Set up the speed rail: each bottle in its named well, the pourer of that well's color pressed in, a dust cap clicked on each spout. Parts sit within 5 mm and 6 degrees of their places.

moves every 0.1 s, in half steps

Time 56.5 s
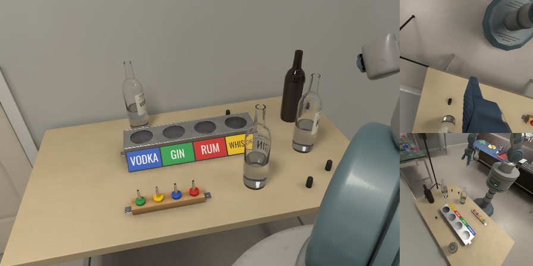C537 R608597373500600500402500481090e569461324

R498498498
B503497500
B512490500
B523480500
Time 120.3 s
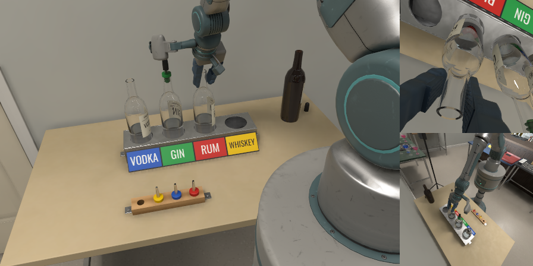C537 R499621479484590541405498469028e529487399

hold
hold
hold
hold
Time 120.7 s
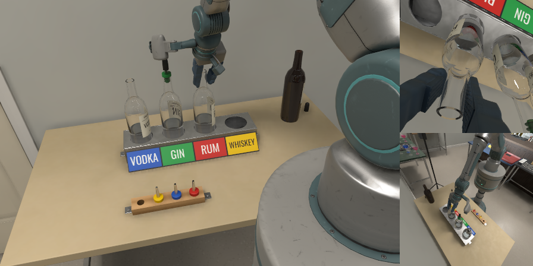C537 R499621479484590541405498469028e529487399

hold
R502492496
R502496498500500500510
R500496498500500500508
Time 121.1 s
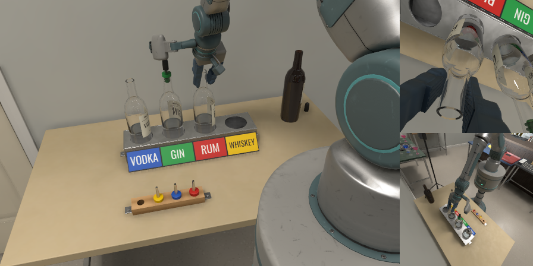C537 R499621479484590541405497469028e529487399

hold
hold
R502500498500500500513
R500500496
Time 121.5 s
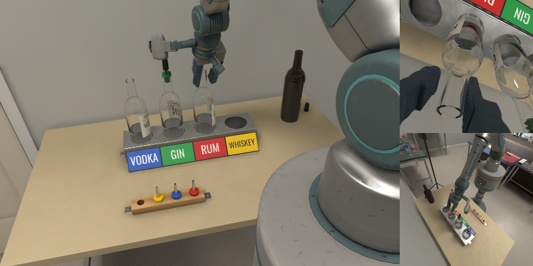C537 R498621479484590541405498469036e529487399

R499496490
R507482473
R518466458
R541454456500504500500
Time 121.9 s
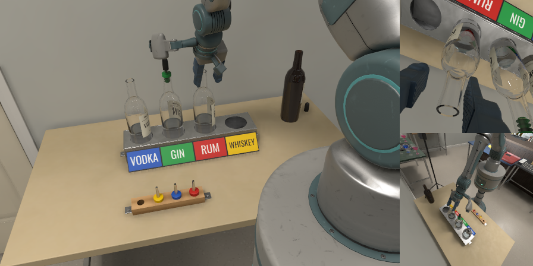C537 R500618475484590541405497469050e530483395

R563454468498508500500
R580466502498514500500
R589478533498518500500
R594484550496518498500
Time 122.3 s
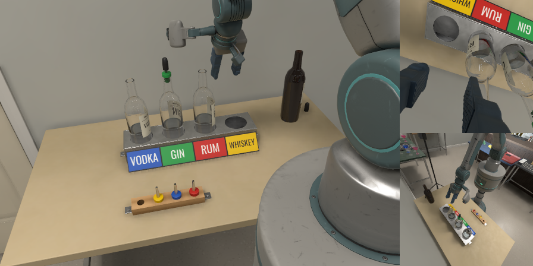C537 R513612472487590542403497476050e539476392

R596484550496518498500
R594482548498518500500
R594482546500518500500
R592484545498518498500
